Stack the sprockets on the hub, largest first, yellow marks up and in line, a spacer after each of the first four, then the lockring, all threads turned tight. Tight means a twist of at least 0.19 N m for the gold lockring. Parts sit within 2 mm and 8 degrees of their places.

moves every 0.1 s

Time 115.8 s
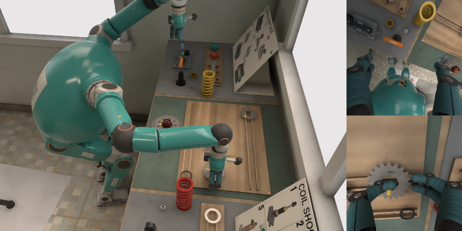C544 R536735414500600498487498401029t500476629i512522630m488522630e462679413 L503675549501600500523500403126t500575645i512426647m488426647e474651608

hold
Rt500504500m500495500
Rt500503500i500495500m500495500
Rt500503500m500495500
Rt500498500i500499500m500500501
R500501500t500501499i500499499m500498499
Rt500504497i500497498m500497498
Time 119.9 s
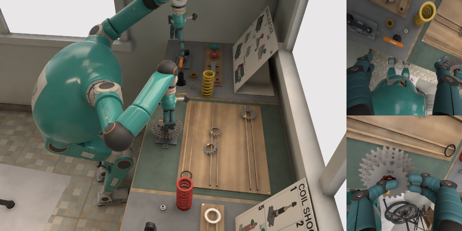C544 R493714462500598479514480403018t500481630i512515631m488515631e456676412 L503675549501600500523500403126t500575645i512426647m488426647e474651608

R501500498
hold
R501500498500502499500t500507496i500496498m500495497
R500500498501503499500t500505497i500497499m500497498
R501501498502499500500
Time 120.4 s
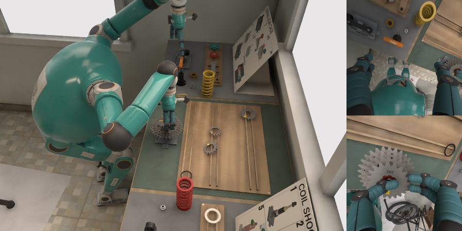C544 R493714461500598480512480403018t500480630i512515631m488515631e455676412 L503675549501600500523500403126t500575645i512426647m488426647e473651608

R502501499502495501500
R501501499502497501500
R500501499502501500500
R500500499501502500500
hold
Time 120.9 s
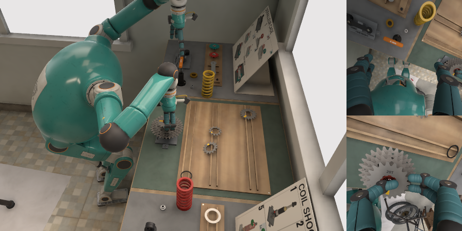C544 R494715461500599483515484402018t500480630i512515631m488515631e453676411 L503675549501600500523500403126t500575645i512426647m488426647e474651608

hold
Rt500504498i500498499m500498499
Rt500501500i500499500m500499500
Rt500499500i500501500m500501500
Rt500498500i500503500m500503500
Rt500496500i500504500m500504500
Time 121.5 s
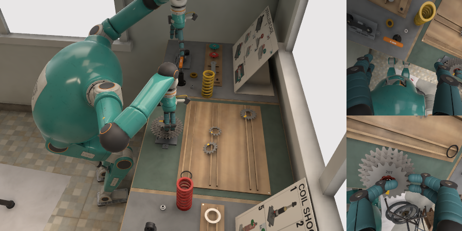C544 R494715461500599483514483402020t500479630i512516631m488516631e453676411 L503675549501600500523500403126t500575645i512426647m488426647e474651608

Rt500495500i500505500m500505500
Rt500488501i500513500m500512500
Rt500487500m500511500
Rt500488500
Rt500491500
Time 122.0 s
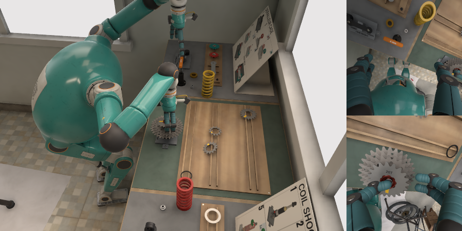C544 R494714461500599483514484402046t500466629i512529631m488529631e453676411 L503675549501600500523500403126t500575645i512426647m488426647e474651608

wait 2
R500501501t500498501
Rt500500502
R500501501500500500500
Rt500501502
Rt500501502
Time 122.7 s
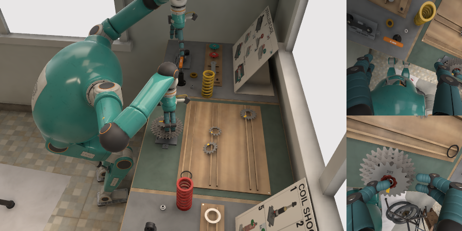C544 R494714461500599484514484402048t500465629i512530631m488530631e453676411 L503675549501600500523500403126t500575645i512426647m488426647e474651608

R500498502501500500500
R499496504502500500500t500501502
R498496509505500500500t500502500e501503499
R498499514509500500500t500503499e499504499
R498502515510500500500
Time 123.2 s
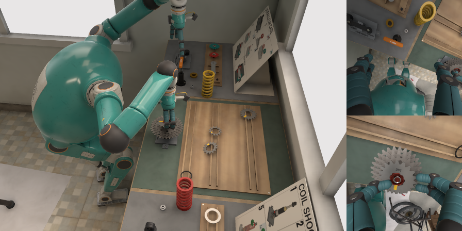C544 R493713466500600494514494401045t500467631i512530631m488530631e453676411 L503675549501600500523500403126t500575645i512426647m488426647e474651608

R498504513508500500500t500502499
R498507508505500500500
R499508503
R500502500
R500495500
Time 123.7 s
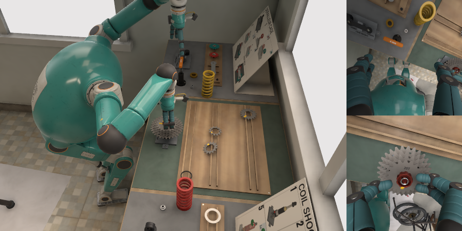C544 R492715469500600500514500401044t500469630i512530631m488530631e451677411 L503675549501600500523500403126t500575645i512426647m488426647e473651608

R500493500
R500495500
R500497500
hold
hold
hold
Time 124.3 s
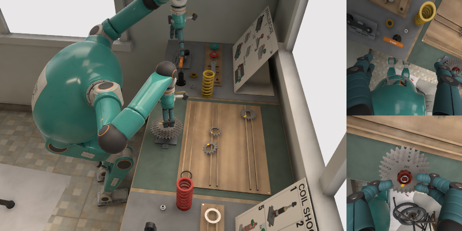C544 R492713469500600500515500401044t500469630i512530631m488530631e452677411 L503675549501600500523500403126t500575645i512426647m488426647e474651608

R503500493500499500500m500501500
R506500484500497500500
R511501470500495500500
R515502459500493500500
R517504453499491499500e478504496
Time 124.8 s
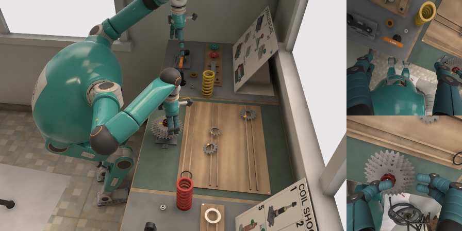C544 R497714457500600500521500402044t500469630i512530631m488530631e445677409 L503675549501600500523500403126t500575645i512426647m488426647e474651608

R517508451499490499500e482505497
R518512451499490499500e485503498
R517516452499491500500e489501499
R517521454499491500500e492501499
R516523456499490499500e496502499
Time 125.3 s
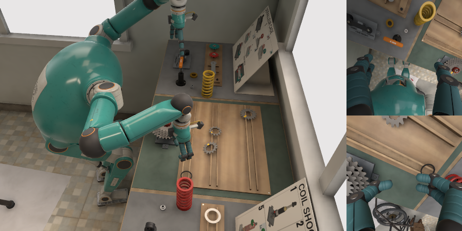C544 R506721431500600499538499408044t500469630i512530631m488530631e438678408 L503675549501600500523500403126t500575645i512426647m488426647e473651608

R515522460499491499500
R513519466499493499500
R508516478499495499500
R504512489
R501508497
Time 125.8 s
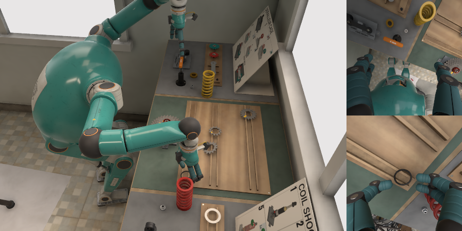C544 R511731416501600498548498413044t500469630i512530631m488530631e437679408 L503675549501600500523500403126t500575645i512426647m488426647e474651608

R501504500500500500500
R500502500
R500501500
hold
hold
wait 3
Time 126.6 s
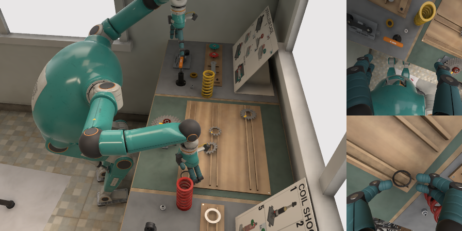C544 R512732416501600498548498413044t500469630i512530631m488530631e437678408 L503675549501600500523500403126t500575645i512426647m488426647e474651608

R499503502500500499500
R498506504500500498500
R498507503
R499506501
R500505500
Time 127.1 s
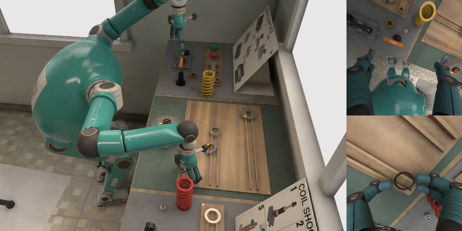C544 R511735417503600498548497413044t500469630i512530631m488530631e436678408 L503675549501600500523500403126t500575645i512426647m488426647e474651608

R500503500
hold
Rt500499500
hold
R500501500
hold
R500501500
Rt500505501i500495500m500496500
Rm500495500
Rt500505501i500495500m500495500
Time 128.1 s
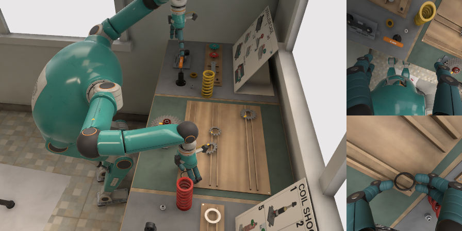C544 R511735417503600498548497413038t500472629i512527631m488528631e436678408 L503675549501600500523500403126t500575645i512426647m488426647e474651608

Rt500504500i500495500m500495500
Ri500495500m500495500
Rt500499499i500499499m500499499
Rt500501498i500497498m500497498
Rt500502498
R500500500t500504499i500497499m500497499
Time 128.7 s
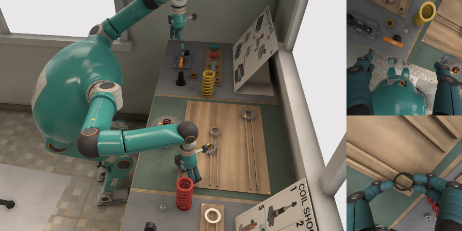C544 R511735417503600498548497413035t500472629i512524631m488525630e436678408 L503675549501600500523500403126t500575645i512426647m488426647e474651608

R500493501
R499484504500501500500t500505499i500496499m500496499e500504499
R495477516500504500500i500495499e500501500
R489474530500508500500e498500500
R485473540500511501500
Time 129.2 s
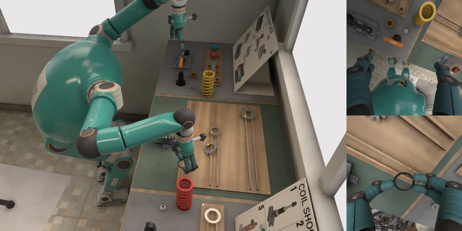C544 R508725426503600498541497409035t500472629i512524631m488525631e435679408 L503675549501600500523500403126t500575645i512426647m488426647e474651608

R484473544500512501500t500506498i500495498m500495499
R484475546500512501500
R484476547500513501500
R484480548501513501500e520499502
R483487549501513501500e524499503
